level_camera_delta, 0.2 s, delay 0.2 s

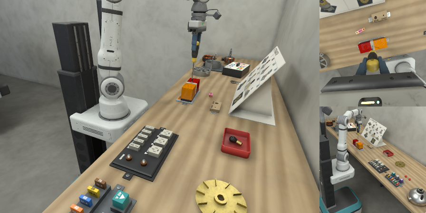R 180 161 945, 1 100 0, -53 0 -85, 31. Base. Camera 423, 2 46 89, 100 -3 0

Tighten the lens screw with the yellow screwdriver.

R501500499500388500469 B500500500
